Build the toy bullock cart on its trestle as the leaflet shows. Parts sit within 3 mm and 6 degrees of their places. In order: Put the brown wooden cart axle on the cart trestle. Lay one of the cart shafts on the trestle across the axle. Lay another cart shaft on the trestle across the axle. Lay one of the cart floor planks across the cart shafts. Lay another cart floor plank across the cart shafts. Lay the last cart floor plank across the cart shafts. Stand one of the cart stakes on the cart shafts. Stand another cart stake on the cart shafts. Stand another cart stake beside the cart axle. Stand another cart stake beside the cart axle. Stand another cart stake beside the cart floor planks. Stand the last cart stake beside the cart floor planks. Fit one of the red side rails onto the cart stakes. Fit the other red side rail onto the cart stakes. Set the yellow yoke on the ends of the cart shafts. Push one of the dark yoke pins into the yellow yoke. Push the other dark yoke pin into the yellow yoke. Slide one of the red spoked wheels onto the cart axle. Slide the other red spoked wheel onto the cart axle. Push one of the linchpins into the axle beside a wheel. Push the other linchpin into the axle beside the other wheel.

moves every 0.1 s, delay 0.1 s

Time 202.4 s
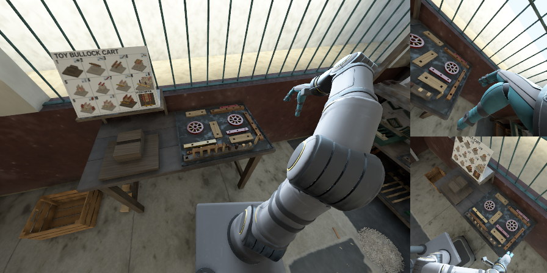C549 R591586362500600500496500600081t513490603i518589604m503590605e550549273

hold
B500503500
B500512500
B500523500
B499535500
B499545500
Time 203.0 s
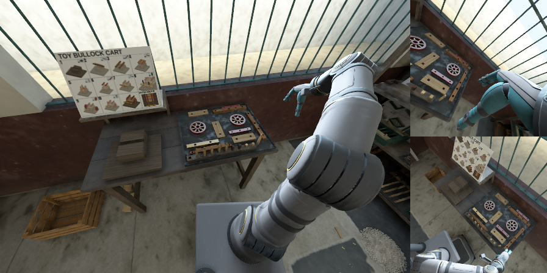C549 R586584362500600500498500600081t513490603i518589604m503590605e545546273

R498499500 B499554500
B499561500
B499565500
B499567500
B499567500
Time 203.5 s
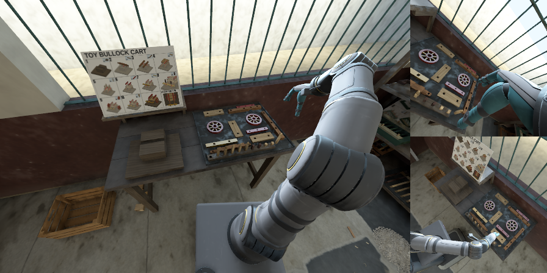C549 R585585361500600500497500600081t513490603i518589604m503590605e547548273

B499565500
B499561500
B499554500
B499545500
B499535500
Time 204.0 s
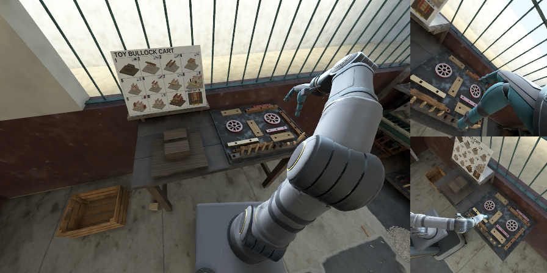C550 R587590365500600500498500600081t513490603i518589604m503590605e545553276

B499524500
B500512500
hold
hold
hold
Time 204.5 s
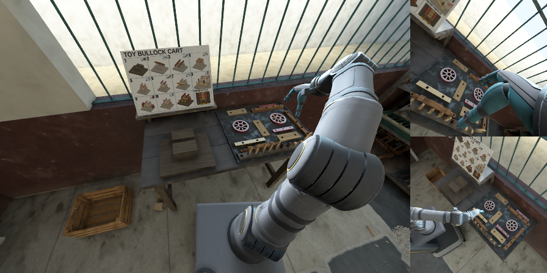C549 R588583366500600500496500600081t513490603i518589604m503590605e547546276

hold
hold
hold
R499510503500499500500t500504501i500497501m500496500
R498522506500498500500t500509501i500491501m500491500
R497539509500496500500t500511501i500489501m500488500
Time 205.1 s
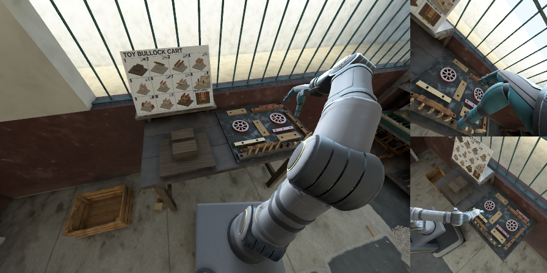C550 R583585367500600500495500600081t513491604i518588605m503588605e543546278

R496550510500495500500t500513500i500488500m500488500
R496559510500493500500t500511500i500490500m500488500
R495562510500493500500t500512500i500489500m500488500
R496563509500492500500t500513500i500489500m500488500
R497563508500492500500t500502500i500496500m500496500
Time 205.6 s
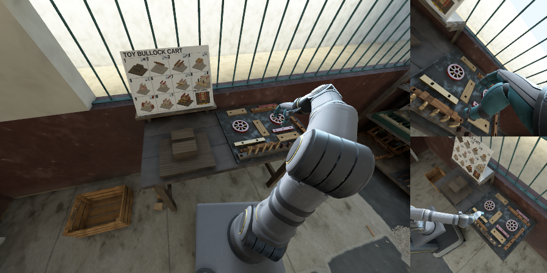C550 R582606371500600500487500599052t513507605i518571606m503571605e544547282

R498561506500493500500t500511498i500495499m500497499
R498557504500494500500t500501500i500497500m500498500
R499547502500496500500t500503500i500496500m500496500
R500536501t501507499i500494499
R500521501t502523494i500484496m500492498
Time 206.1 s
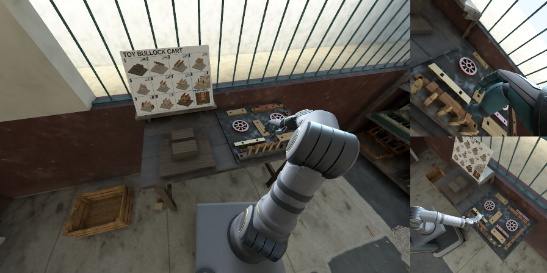C550 R580634374500600500477500597034t513516604i518563605m504563605e550551291

Rt500503500i500497500m500499500
Rt499494501i500504501
hold
hold
R500500500
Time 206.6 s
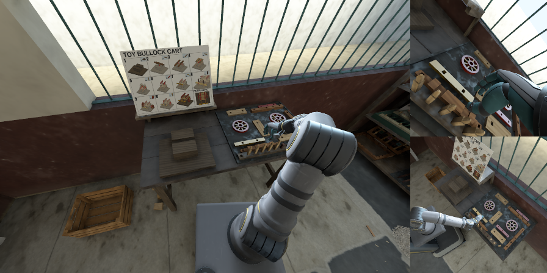C550 R580638374500600500477500597028t513520604i518560605m503561605e551552293

hold
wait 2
R502511501501499500500
R503522502
R503529502500499500500
R501528501
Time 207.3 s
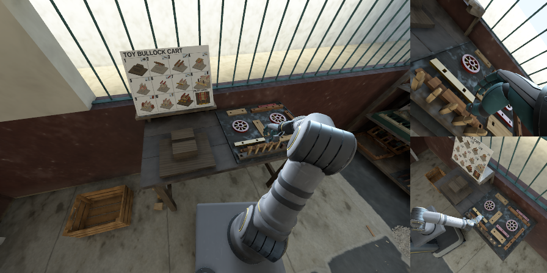C550 R581640374500600500476500597032t512517604i518561605m503561605e553554294

R500525500
R500521500
R500513501
hold
hold
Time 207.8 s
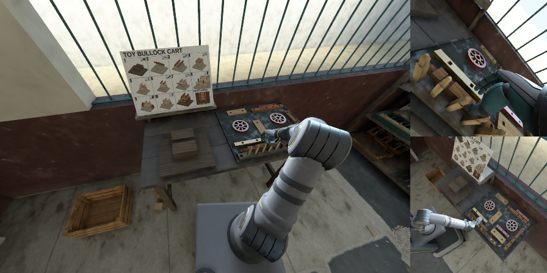C550 R581652374500600500475500597032t512517604i518561605m503561605e556557298

hold
R500500500
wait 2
R500507502
R499514504
R499517503
R499515502
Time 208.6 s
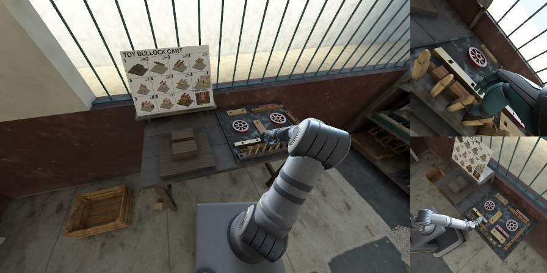C550 R581653375500600500476500597032t512517604i518561605m503561605e557558299

R500509500
hold
hold
hold
Rt500505500i500495500m500495500
hold
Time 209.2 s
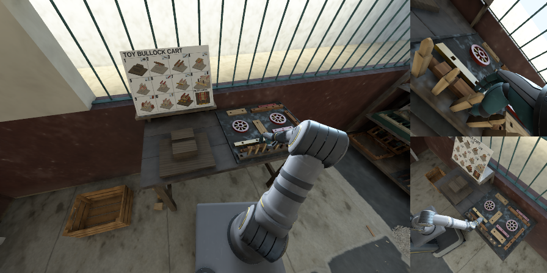C550 R581658375500600500476500597032t512517604i518561605m503561605e559560301

Rm500495500
Rt500498500i500495500m500495500
Ri500496500m500495500
Ri500495500m500497500
Ri500495500m500501500
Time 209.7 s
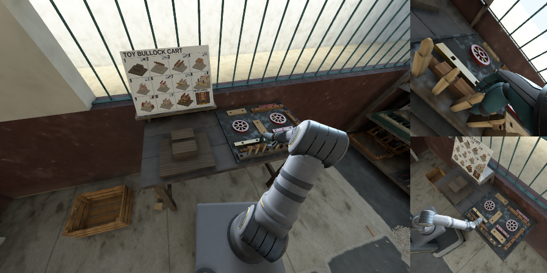C550 R581658375500600500476500597023t512519604i518555605m503555605e559560301

Ri500495500
Rt501505499i500498499m500498499
Rt501510499i500496498m500495499
Rt501515497i499493497m500494498
Ri499492497
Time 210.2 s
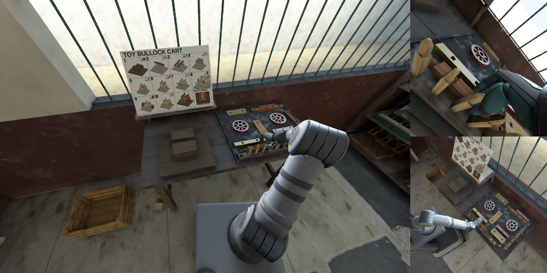C550 R581658375500600500476500597021t513519604i518552605m503553605e559560301

Rt501514497i499491497m500495498
Ri500490497
hold
Ri500491497
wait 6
R500497500
R500492500
R500487500
R500485500
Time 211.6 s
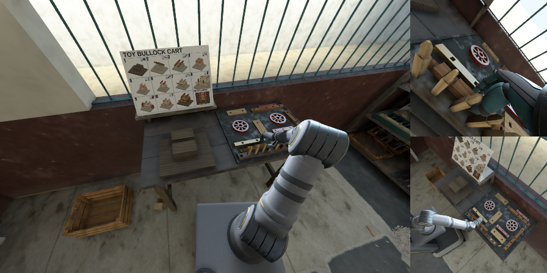C550 R581657375500600500476500597019t512520604i518551605m503552605e558559300

R500487500
hold
hold
hold
R496486504
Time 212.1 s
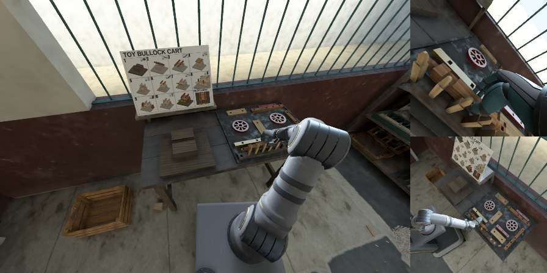C550 R581653375500600500476500597019t512520604i518551605m503552605e557558299

R489473507
R474467515
R460470522
R449475526501500500500
R444477526
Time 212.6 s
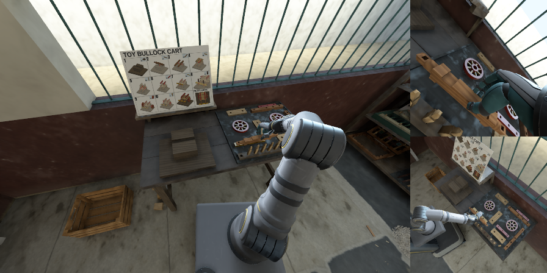C550 R573643380500600500476500597019t512520604i518551605m503552605e551555297

R442478522502500501500
R440478520502500501500
R439480516503500501500
R438482513503500501500
R437484508503500501500
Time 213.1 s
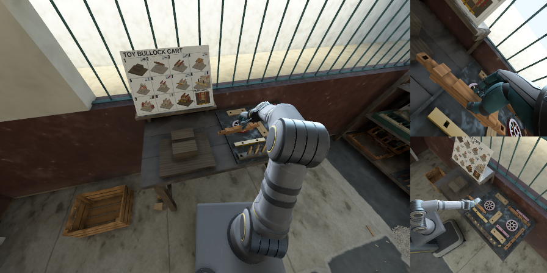C550 R547634389500600503476497597019t512520604i518551605m503552605e541552295

R436485506503500501500
R435488502503500501500t500514497i500492498
R435490499503500501500
R435493494503500501500
R435495491503500501500
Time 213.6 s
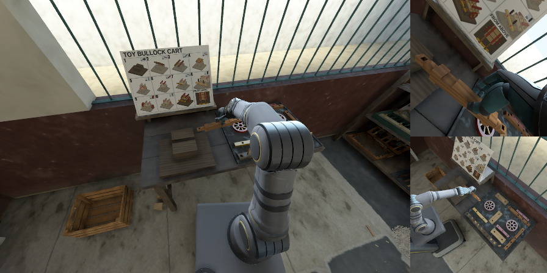C550 R515627391498600508476492597019t512520605i518552606m503552605e531550292

R436497487503500501500
R437499483503500501500
R437500479
R439501476502500501500
R443505474502500501500
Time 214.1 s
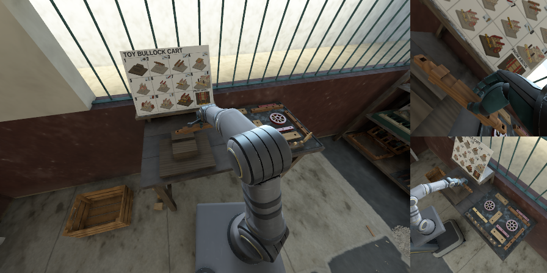C549 R490626383497599512476488596019t512520605i518551606m503552605e524550286

R451510475502500501500e468506481
R465517481
R480521488501500501500
R493517495
hold
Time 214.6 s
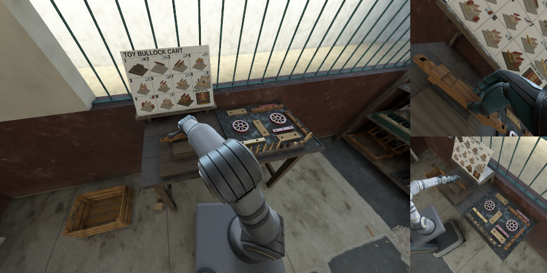C549 R473633374496599514476485596019t512520605i518551606m503552605e512553279

R501502500500500500500
hold
Rt502514496i499492497
hold
hold
hold
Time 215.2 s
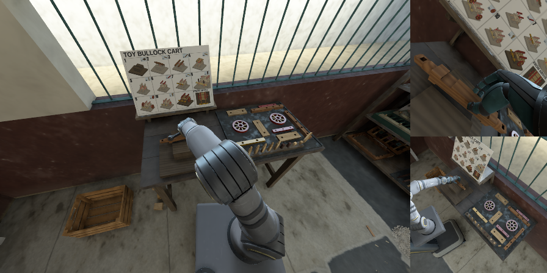C549 R473634374496599514476485596019t512520604i518551605m503552605e510553279

hold
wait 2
R502503501500501501500
R503508502501501503500
R503510502
R502508501
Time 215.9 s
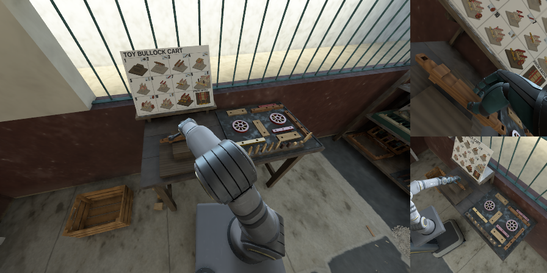C549 R473635374495599515477485596019t512520604i518552605m503552605e510554280

R501505499
R501502498499501500500
R501501500496501499500
R500500503492500498500
R500500506489500497500
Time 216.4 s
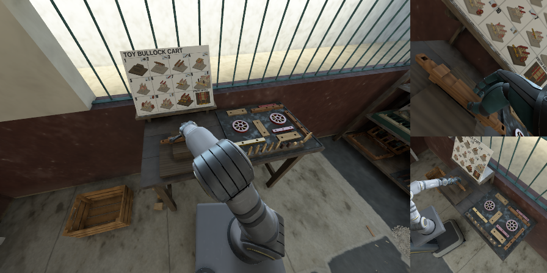C549 R473638374495599514478485596019t512520604i518552605m503552605e509554281

R499500506488500498500
R500501504491500499500
R500503502
R500503501
R500504501
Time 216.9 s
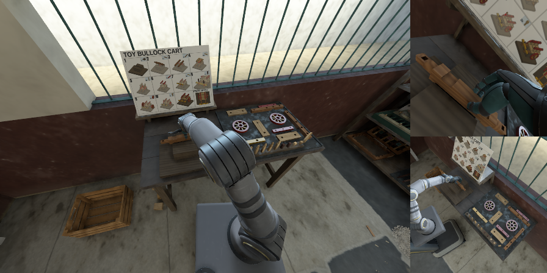C549 R473639375498600500478499597019t512520604i518552605m503552605e511555287

R499504501500500501500
R497504500500500502500
R497503499
R499503500
R502502500
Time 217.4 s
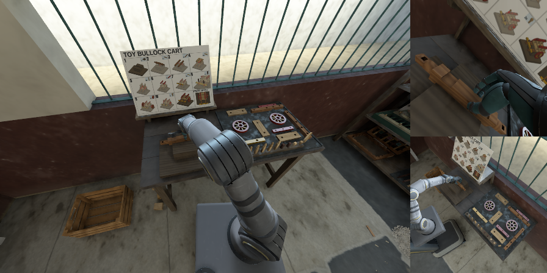C549 R472641375496600500477500597019t512520604i518552605m503552605e511556288

R504501501
R504501501499500502500
R504502501499500503500
R502503501
R501504500
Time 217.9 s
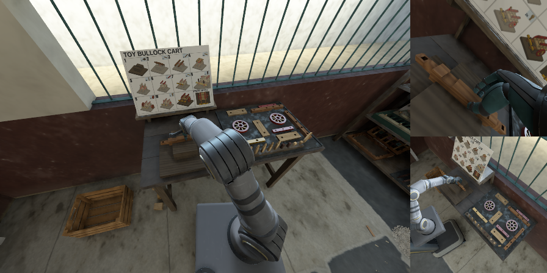C549 R473642375494600499477500597019t512520604i518552605m503552605e512556289

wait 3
Rt501511498i499494498
Rt500504499i500498499m500499499
Rt500499500i500501500m500501500
Rt500499500i500501500
Rt500498500i500502500m500502500
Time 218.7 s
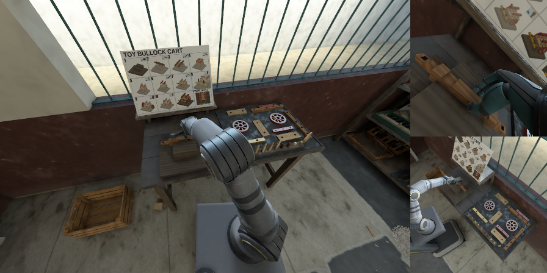C549 R473643375494600499477500597021t512519604i518552605m503553605e512556290

R501498500t500498500i500502500m500503500
R501489500t500495500i500507500m500508500
R501479497t501490500i500514500m500513500
R504478484t501490500i500515500m500513500
R508484470t501494500
R510492462t500499500i500505500m500505500
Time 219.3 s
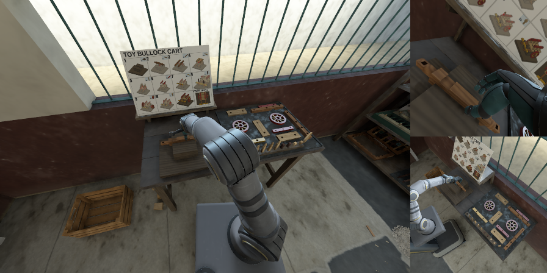C549 R473638374493600499478500597043t513510604i518565606m503565605e514554287

R509496464
R506499476
hold
R502500498499500500500
hold
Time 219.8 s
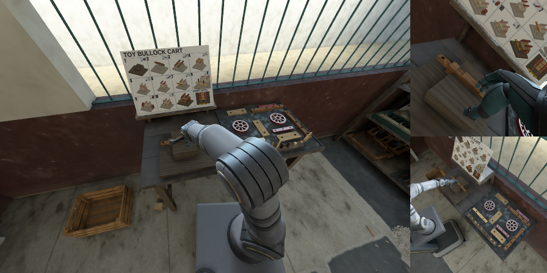C549 R476636361493600499477499597049t513509604i518570606m503570605e519549277

R501500500
hold
B503495500
B509486500
B516475500
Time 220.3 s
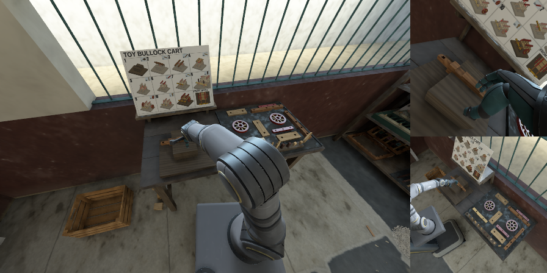C549 R476636361493600499477500597049t513509604i518570606m503570605e520549278

B521465500
B526456500
B530450500
B533445500
B534443499
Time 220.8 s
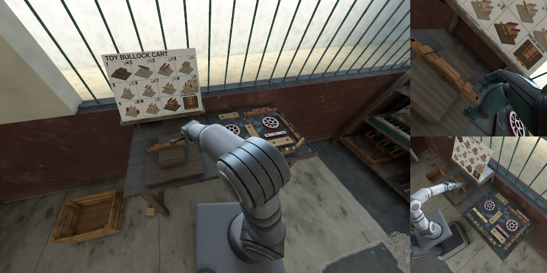C550 R482637363493600498478500598049t513509604i518570606m503570605e525550280

B535443499
B534444500
B532448500
B528454500
B523462500
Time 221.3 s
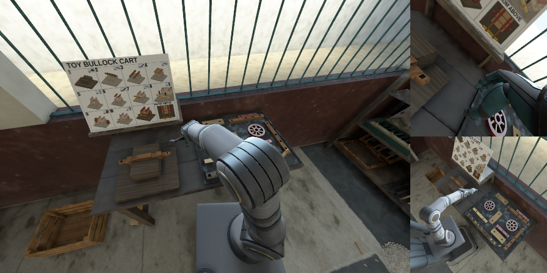C550 R481635360493600498477500597049t513509604i518570606m503570605e524548277

B518470500
B512480500
hold
hold
hold
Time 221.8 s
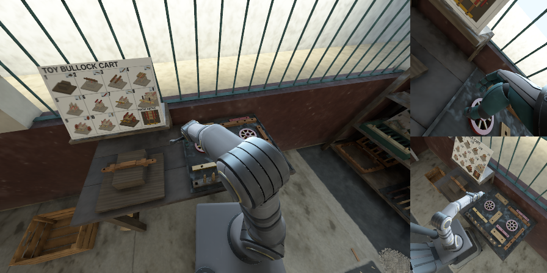C550 R476638360493600498479500598049t513509604i518570606m503570605e517551275

hold
hold
R507489493500503500500
R516481486500507500500
R533484485500512500500
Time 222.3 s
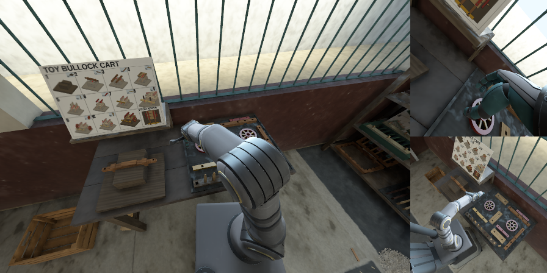C550 R476637359493600499480500598049t513509604i518570606m503570605e518550275

R549497489500516499500
R560508495500519499500
R563514498500520499500
R563516499499521499500
R562517500499522498500
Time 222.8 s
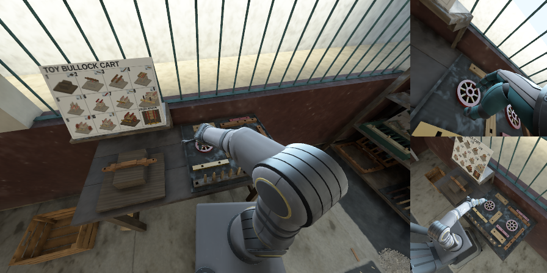C550 R497636355494600501504500600049t513509604i518570606m503570605e532547270

R561516501500523498500
R560515503500523498500
R559514505500523499500
R557513507499523499500
R556512509499523499500
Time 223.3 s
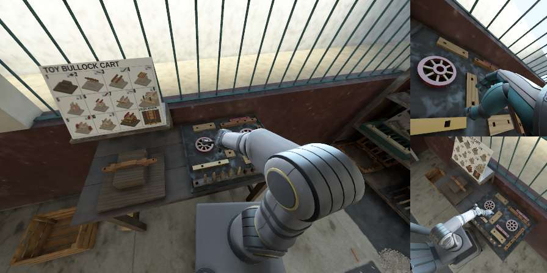C550 R524643355496600502538500593049t513509604i518570606m503570605e534546271

R556511512499523498500
R556510515500523498500
R555510518500523498500
R555510520499522499500
R556509522499522499500
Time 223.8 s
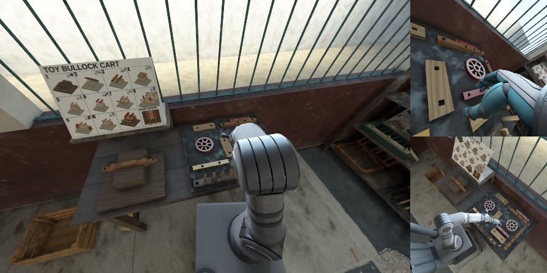C550 R547647360498600502565500576049t513509604i518570606m503570605e522550280

R557508525499522499500
R558508527500522499500
R558508529500522499500
R558507529500521499500
R555506528500519500500
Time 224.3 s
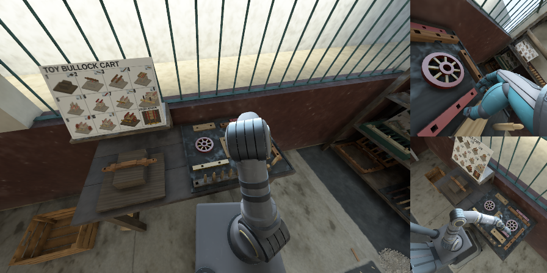C550 R572651370499600500587500549049t513509604i518570606m503570605e524560300

R551506526500516500500
R540508521500512500500
R529510515500508499500
R515507508500505499500
R507503503
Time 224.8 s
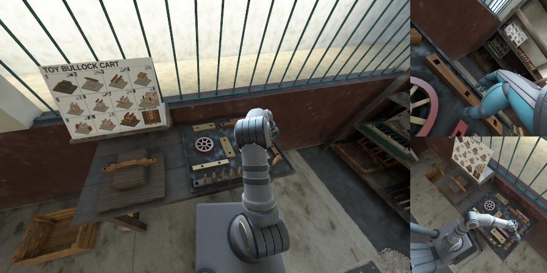C550 R595656382499600499597501524049t513509604i518570606m503570605e533572314

hold
hold
hold
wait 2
R500508500t500506500i500495500m500495500
R500517501501500500500
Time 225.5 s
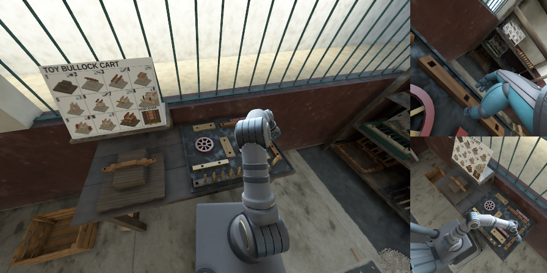C550 R596657382500600499598500522048t513509604i518570606m503570605e534574315

R500521501t500506500
R500517501t500504500i500495500m500496500
R500510500t500504500i500494500m500496500
Rt500504500i500494500m500496500
Rt500504500i500494500m500496500
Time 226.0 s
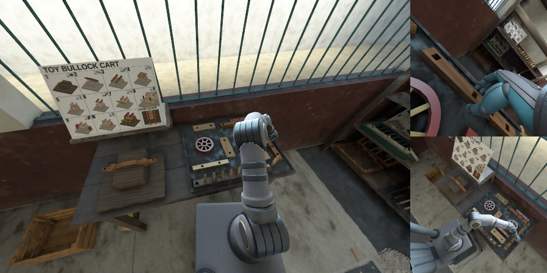C550 R596664383500600500598500522033t513516605i518562606m503563605e533577318

Rt500504500i500494500m500496501
R501500500t500504500i500494500m500496501
Rt500504500i500498500m500495500
Rt500504500m500494500
Rt500499500m500494500
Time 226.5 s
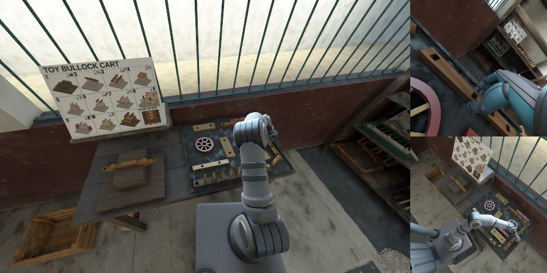C550 R596664383500600500598500522023t513521605i518555606m503557606e534577318

R500500500t500501500i500498500m500499500
Rt500506499i500494499m500498499
Rt501513497i500491498m500498498
Rt501516496i499490497m501496498
hold
R500499500t501515496i499490497m500495498
R500494500
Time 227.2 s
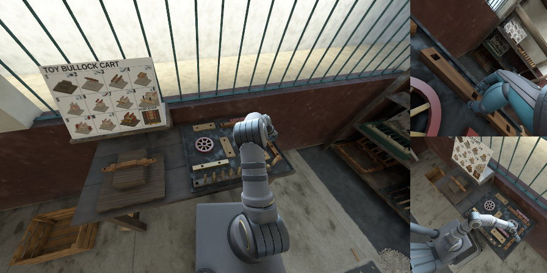C550 R596664383500600500598500522020t513522605i518554606m504555605e534577318

R500489500
R501485500
R501485500
R501489500
hold
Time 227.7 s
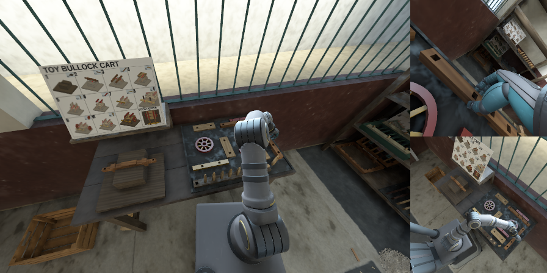C550 R596659383500600500598500522019t513522605i517554606m503555605e534575317

hold
hold
R499486500500496500500
R498472500500492500500
R492456498500487499500
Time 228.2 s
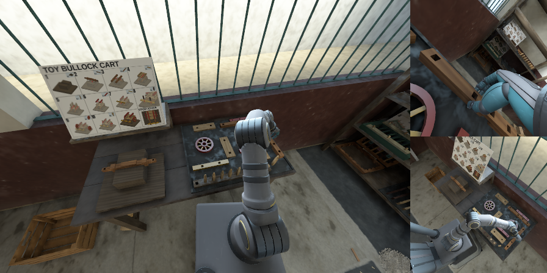C550 R596656383500600500597500524019t513522605i517554606m503555605e534574315

R485449496500484499500
R472449493500481499500
R461455490500480500500
R451467487499479500500
R445477486499478500500
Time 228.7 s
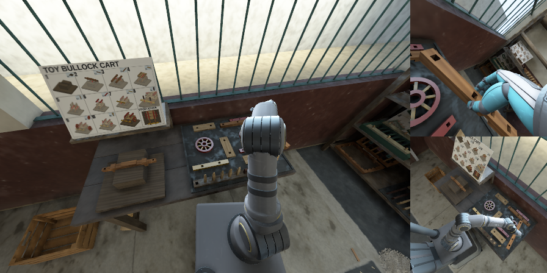C550 R585635380501600501587498549019t513522605i517554606m503555605e532559301

R442486486500477499500
R442491486500477499500
R443494486500477500500
R445494486499478500500
R446494486500478500500
